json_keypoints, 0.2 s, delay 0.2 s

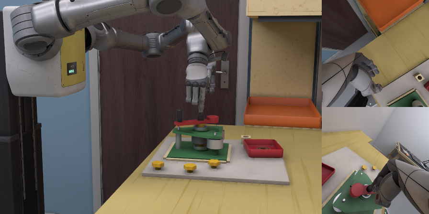R 545 -15 153, 0 0 -100, 0 -100 0, 0, tips 23 48 87, 19 52 135, 7 47 80, -11 43 71. L 548 289 188, 0 -71 -71, 0 -71 71, 30, tips 15 -27 135, 26 -74 136, 7 -74 135, -11 -43 71. Base. Camera 675 -1395 411, -18 97 -18, 98 18 0
{"right": {"points": [545.0, -15.0, 272.9, 545.3, -5.0, 152.9, 545.2, -25.0, 153.0], "thumb": [22.6, 48.1, 86.9], "index": [18.8, 51.9, 134.5], "middle": [6.6, 47.1, 80.4], "ring": [-11.0, 43.4, 71.3]}, "left": {"points": [547.7, 374.3, 272.5, 548.0, 271.5, 205.7, 547.9, 307.0, 170.0], "thumb": [14.7, -27.4, 134.5], "index": [25.8, -73.9, 135.6], "middle": [7.0, -73.9, 135.1], "ring": [-10.8, -43.3, 70.9]}, "base": [0.0, 0.0, 0.000]}

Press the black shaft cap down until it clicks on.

{"right": {"points": [544.1, -15.1, 260.4, 544.5, -4.9, 140.5, 544.4, -24.9, 140.4], "thumb": [22.9, 47.6, 87.2], "index": [18.8, 50.6, 134.4], "middle": [6.6, 47.1, 80.3], "ring": [-11.0, 43.4, 71.2]}, "left": {"points": [547.0, 374.1, 273.0, 547.3, 271.3, 206.1, 547.2, 306.8, 170.5], "thumb": [14.7, -27.7, 134.6], "index": [25.7, -73.9, 135.6], "middle": [7.0, -73.8, 135.5], "ring": [-10.8, -43.9, 70.3]}, "base": [0.2, 0.1, 0.000]}
